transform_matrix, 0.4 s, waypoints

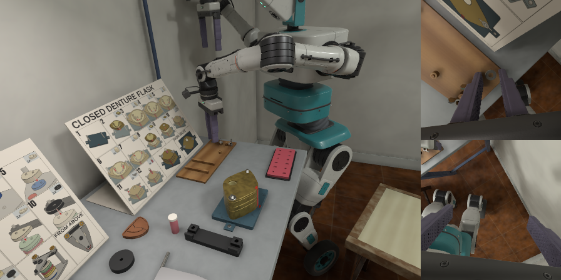R 310 -230 336, 0 0 -100, 0 -100 0, 128. L 437 -2 28, 0 0 -100, 0 -100 0, 28. Base. Camera 786 852 497, -32 -83 -46, -91 41 -9
right matrix: 1.000 0.000 0.000 0.310 0.000 -1.000 0.000 -0.230 0.000 0.000 -1.000 0.336; gripper: 0.128
left matrix: 1.000 0.003 0.002 0.437 0.003 -1.000 -0.001 -0.002 0.002 0.001 -1.000 0.028; gripper: 0.028
base: 0.000 0.000 0.000

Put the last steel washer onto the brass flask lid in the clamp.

left matrix: 1.000 0.005 -0.004 0.438 0.005 -1.000 -0.001 -0.002 -0.004 0.001 -1.000 0.019; gripper: 0.000
